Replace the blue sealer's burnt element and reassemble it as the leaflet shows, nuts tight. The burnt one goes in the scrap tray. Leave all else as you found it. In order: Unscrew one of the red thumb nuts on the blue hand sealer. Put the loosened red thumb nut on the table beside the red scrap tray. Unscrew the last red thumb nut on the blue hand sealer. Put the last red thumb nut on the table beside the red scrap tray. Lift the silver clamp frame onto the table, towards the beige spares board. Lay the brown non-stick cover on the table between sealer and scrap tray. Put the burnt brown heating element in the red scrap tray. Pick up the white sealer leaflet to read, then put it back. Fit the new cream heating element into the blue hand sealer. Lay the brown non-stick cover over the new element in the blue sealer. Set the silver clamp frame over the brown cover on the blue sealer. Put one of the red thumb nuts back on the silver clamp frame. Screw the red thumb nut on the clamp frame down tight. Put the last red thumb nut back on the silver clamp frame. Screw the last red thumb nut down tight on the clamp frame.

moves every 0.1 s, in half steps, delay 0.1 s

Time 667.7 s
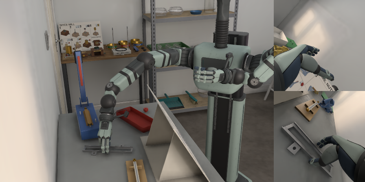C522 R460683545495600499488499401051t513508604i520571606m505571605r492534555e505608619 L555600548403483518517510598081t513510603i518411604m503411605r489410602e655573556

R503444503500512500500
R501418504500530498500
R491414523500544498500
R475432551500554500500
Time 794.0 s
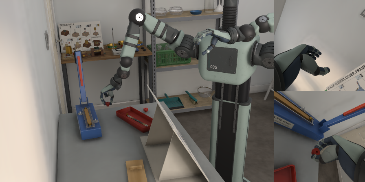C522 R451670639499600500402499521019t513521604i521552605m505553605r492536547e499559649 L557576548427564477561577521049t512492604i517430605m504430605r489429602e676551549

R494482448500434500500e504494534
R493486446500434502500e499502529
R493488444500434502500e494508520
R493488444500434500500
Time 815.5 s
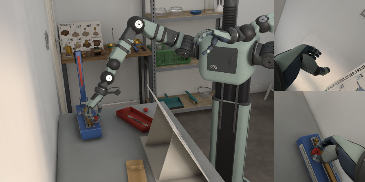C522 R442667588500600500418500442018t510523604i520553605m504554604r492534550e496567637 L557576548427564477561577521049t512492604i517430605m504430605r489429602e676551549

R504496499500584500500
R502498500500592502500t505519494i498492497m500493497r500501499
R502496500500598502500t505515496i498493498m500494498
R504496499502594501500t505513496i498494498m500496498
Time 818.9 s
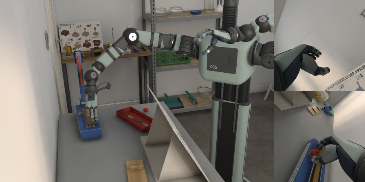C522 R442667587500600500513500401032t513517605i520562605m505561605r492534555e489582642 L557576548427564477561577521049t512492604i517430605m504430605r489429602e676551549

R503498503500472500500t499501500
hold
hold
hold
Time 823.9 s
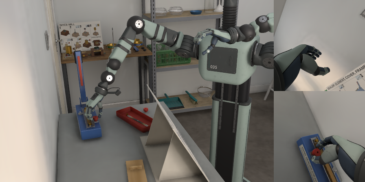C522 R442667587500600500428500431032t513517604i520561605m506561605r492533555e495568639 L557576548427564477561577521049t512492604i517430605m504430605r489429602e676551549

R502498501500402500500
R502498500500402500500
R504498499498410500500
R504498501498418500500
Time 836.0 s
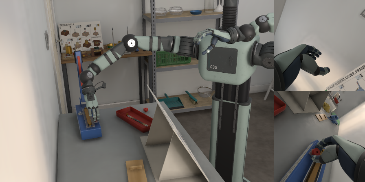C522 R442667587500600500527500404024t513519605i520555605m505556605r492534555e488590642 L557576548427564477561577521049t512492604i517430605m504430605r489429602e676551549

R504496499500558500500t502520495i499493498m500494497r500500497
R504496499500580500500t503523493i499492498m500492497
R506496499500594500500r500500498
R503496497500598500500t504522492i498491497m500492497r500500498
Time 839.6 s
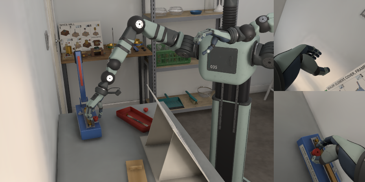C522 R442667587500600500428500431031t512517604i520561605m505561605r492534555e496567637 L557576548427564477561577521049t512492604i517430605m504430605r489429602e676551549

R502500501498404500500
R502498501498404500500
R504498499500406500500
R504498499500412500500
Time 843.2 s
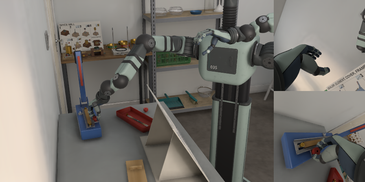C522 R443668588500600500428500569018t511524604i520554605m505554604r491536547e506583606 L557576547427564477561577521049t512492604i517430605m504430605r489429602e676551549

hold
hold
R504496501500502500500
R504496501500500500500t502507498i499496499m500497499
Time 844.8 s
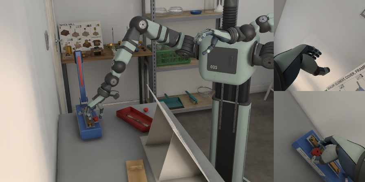C522 R442667588500600500408500461032t512517604i520562605m505562605r492534554e499566629 L558576548427564477560577521049t512492604i517430605m504430605r489429602e676551549

R502498500500420498500
R502498500500414500500
R502500501498406500500
R502498501498402500500
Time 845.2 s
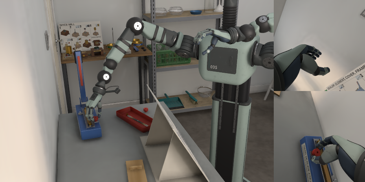C522 R442667587500600500447500415032t513517604i520562605m505561605r492534555e495569639 L557576548427564477561577521049t512492604i517430605m504430605r489429602e676551549

R502498501498402500500
R504498499498410500500
R504498501500418500500
R505498503500440500500
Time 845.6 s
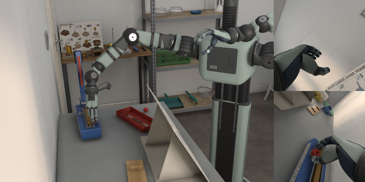C522 R442667587500600500512500401032t513517604i520562605m505561605r492534555e489582641 L557576548427564477561577521049t512492604i517430605m504430605r489429602e676551549

R503498505500472500500
hold
hold
hold
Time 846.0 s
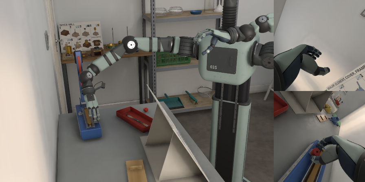C522 R442667588500600500532500405032t513517604i520562605m505561605r492534555e487592642 L557576548427564477561577521049t512492604i517430605m504430605r489429602e676551549

hold
R502498500500502500500t500502500i500498500m500498500
Rt500505500i500495500m500495500
R504498501500504500500t500505500i500495500
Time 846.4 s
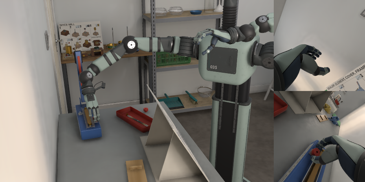C522 R442667587500600500531500405030t513518604i520560605m505560605r492534555e487592642 L557576548427564477561577521049t512492604i517430605m504430605r489429602e676551549

R504498501500506500500t500505500i500494500m500495500
R504496499500518500500t500502500i500499500m500499500
R504496499500534500500t501509498i499497499m500497499r500500499
R504496499500558500500t502517495i499494498m500494497r500500497
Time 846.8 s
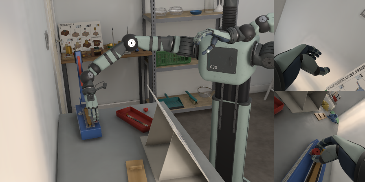C522 R442667588500600500521500402023t512520605i520555605m505556605r492534555e488590641 L557576548427564477561577521049t512492604i517430605m504430605r489429602e676551549

R504496499500580500500t503522492i499491497m500492496
R504496499500594502500t503521493r500500498e526424496
R503496497502598501500t503522493i499490497m500491497r500500498
R503494497502596500500r500500498
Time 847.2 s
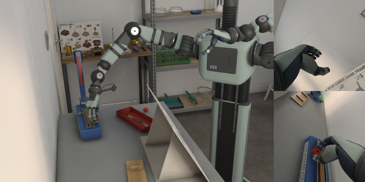C522 R442668588500600500464500407018t511523604i520554605m505554604r492534552e492575641 L557576548427564477561577521049t512492604i517430605m504430605r489429602e676551549

R504496499500592500500r500500498
R504496499500586502500t505521493r500500498
R502496500500582502500
R502496500500582502500m499490496r500501498
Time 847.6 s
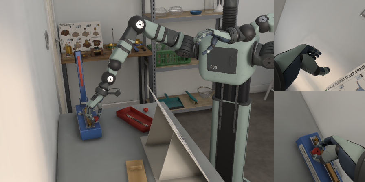C522 R442667588500600500415500448018t511524604i521553605m506555605r492534550e497567635 L557576548427564477561577521049t512492604i517430605m504430605r489429602e676551549

R504496499500586502500
R504496499502592500500
R504496499502596500500
R504496501500594502500t505519494r500501499
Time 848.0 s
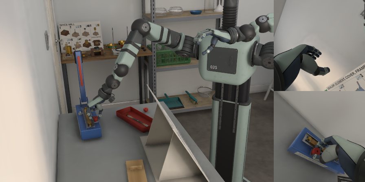C522 R442668588501600500400501509018t512524604i521554605m505554605r492535548e501568622 L557576548427564477561577521049t512492604i517430605m504430605r489429602e676551549

R504496501500586502500
R504496501500572502500
R504496501500558502500t503519494m500492497
R504496501500536502500r500501500
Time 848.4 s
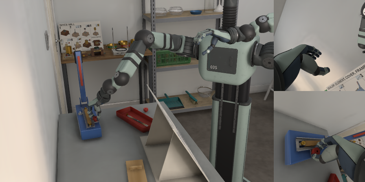C522 R443668588500600500421500562018t513523604i521554605m505554605r492536547e505579609 L557576548427564477561577521049t512492604i517430605m504430605r489429602e676551549

Rt502518494i498491497
hold
Rt502517495m499492497
Rt502513497i498493498m499494498
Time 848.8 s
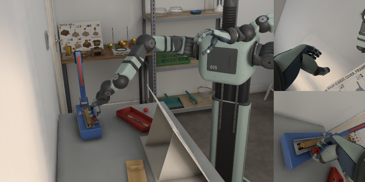C522 R443668588499600500428500570018t513524604i521554605m506554605r492537547e506583606 L557576548427564477561577521049t512492604i517430605m504430605r489429602e676551549

R502496501500498500500t501504499i499497499m500498499
R502498501500494500500t500499500i501500500m501500500
R502498501500482498500i501500500m501501500
R502498501500468498500i500501500
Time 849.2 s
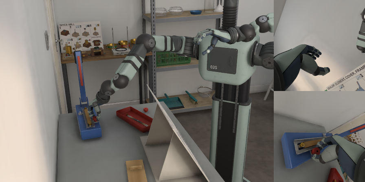C522 R443668588500600500426499567021t513522605i521556605m506555605r492537547e506583606 L558576548427564477560577521049t512492604i517430605m504430605r489429602e676551549

R502498501500450500500t500499500m500501500
R502498500498434500500t500497500i500503500m500503500
R502498500498420499500t500494500i500505500m500505500r500499502
R502498500500410498500t499496500i499505500m500505500r500498505
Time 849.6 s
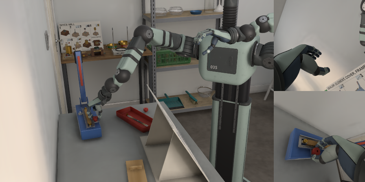C522 R443668587500600500406500533026t513520605i521558605m506558605r492537547e504574613 L558576548427564477560577521049t512492604i517430605m504430605r489429602e676551549

R500498502500408500500i499502500m500502500r500498506
R500498502498410500500r500499505
R500498502498416499500r500499503
R502498501498422499500r500500502
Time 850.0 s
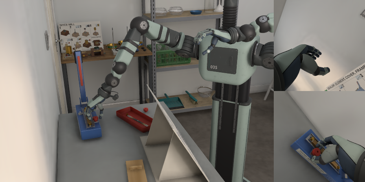C522 R442667587500600500405500468032t513517605i520561605m506561605r492534554e500567627 L558576548427564477560577521049t512492604i517430605m504430605r489429602e676551549

R502498501498422500500r500500501
R502498500498418500500r500500501
R502498500500412500500
R502498500500406500500
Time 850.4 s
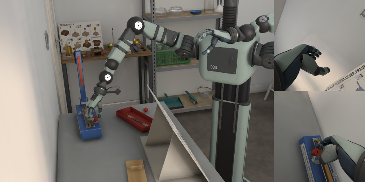C522 R442667587500600500439500421032t512517605i520561605m506561605r492534555e495568638 L557576548427564477561577521049t512492604i517430605m504430605r489429602e676551549

R502498500498402500500
R504498501498404500500
R504498501500414500500
R504498501500428500500
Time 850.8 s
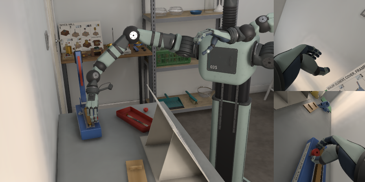C522 R442667587499600500504500400032t512517605i520561605m506561605r492534555e490580641 L557576548427564477561577521049t512492604i517430605m504430605r489429602e676551549

R505498503500456500500t500501500
hold
hold
R504496501
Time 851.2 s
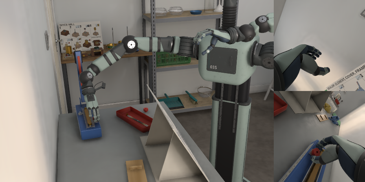C522 R442668587500600500530500405031t513517605i520561605m506561605r492534555e488591641 L557576548427564477561577521049t512492604i517430605m504430605r489429602e676551549

hold
hold
Rt500504500i500496500m500496500
R502498501500502500500t500505500i500495500m500495500
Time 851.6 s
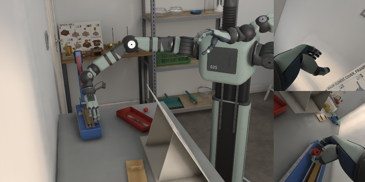C522 R442667587500600500530500405031t513518605i520561605m506561605r492534555e488591641 L557576548427564477561577521049t512492604i517430605m504430605r489429602e676551549

R502496501500504500500t500505500i500495500m500495500
R502496500500506500500t500499500i500495500m500495500
R504498499500518500500t500505499i500498499m500498499
R504498499500534500500t501514496i499495498m499496497r500500498
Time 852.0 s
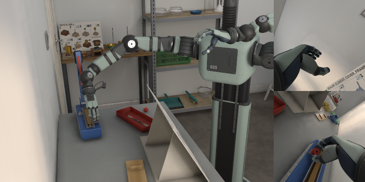C522 R442667588500600500526500403023t513520605i520555605m506555605r492534555e488591641 L557576548427564477561577521049t512492604i517430605m504430605r489429602e676551549

R504496499500558500500t502522493i499493497m499493496
R504496499500580500500t503522493i499492498m499492497r500500497e521422501
R504496499500594502500t503522493i499491498
R504496499500598502500r500500498
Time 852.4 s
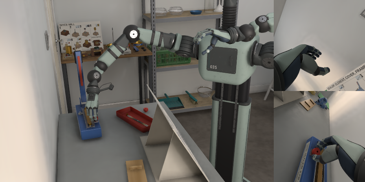C522 R442668588501600500479500402018t512523604i520554605m505554604r492534553e490578641 L557576548427564477561577521049t512492604i517430605m504430605r489429602e676551549

R502496500500596500500i498491497m500492497r500500498
R501496498500592500500t504521493m500491497r500500498
R502496500502584501500
R502496500502580501500t505521493r500500498
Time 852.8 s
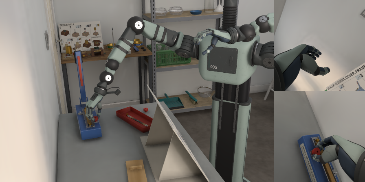C522 R442667588500600500423500437018t511523604i520554605m505554604r492534550e496568637 L557576548427564477561577521049t512492604i517430605m504430605r489429602e676551549

R502496500500582502500
R502496500500586502500
R502496501500592500500m500491496r500501498
R502496501500596500500
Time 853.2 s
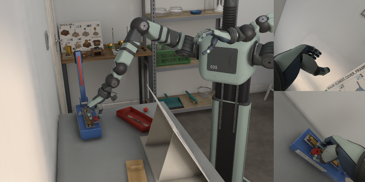C522 R442668588500600500400500492018t509523604i520554605m505554605r492534549e500567625 L557576548427564477561577521049t512492604i517430605m504430605r489429602e676551549

R504496501502592501500
R504496499502584501500t510521493i498490497r500501499
R502496501500572502500
R503498505500560500500
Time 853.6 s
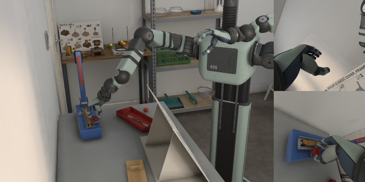C522 R442668587500600500415500553017t508524604i520553605m505555605r492535547e504576612 L557576547427564477561577521049t512492604i517430605m504430605r489429602e676551549

R505498505500536500500t511521493m500489496
hold
hold
Rt512521493m499489495
